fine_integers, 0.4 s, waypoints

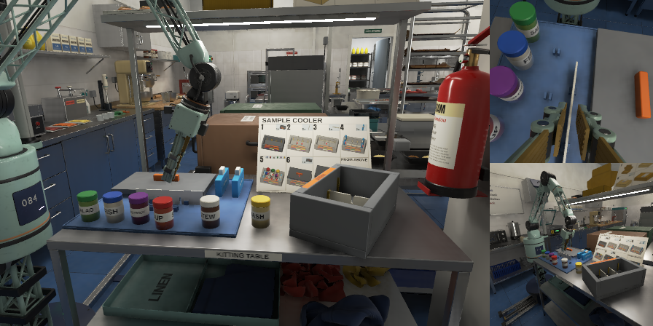R 615 55 977, -41 1 -91, 1 100 0, 18. Base. Camera 988 -910 1302, -12 95 -28, 99 12 -2
61518,5514,97706,-134,-27189,-45,1804,0,0,0

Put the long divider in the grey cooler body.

61492,5567,90586,-126,-27208,-46,1800,1,17,-1
